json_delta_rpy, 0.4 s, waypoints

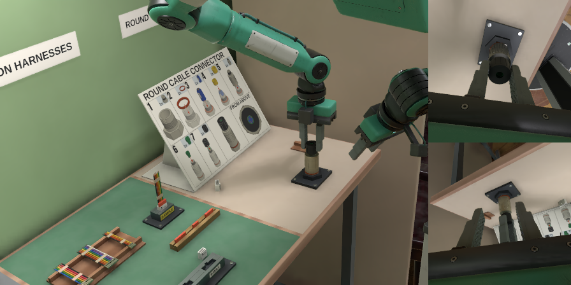R 210 -58 955, 56 0 -83, 0 100 0, 45. L 381 -57 899, -1 0 -100, -89 -45 1, 29. Base. Camera -498 709 1528, 78 -43 -46, -52 -85 -9

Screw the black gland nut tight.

{"right": {"position": {"x": 0.1, "y": -0.1, "z": 0.0}}, "left": {"position": {"x": 0.2, "y": -0.9, "z": 0.3}, "rotation": {"roll": -0.4, "pitch": -0.2, "yaw": 0.0}, "grip": 0.35}, "base": {"forward": 0.1, "left": 0.1, "turn_left": 0.0}}
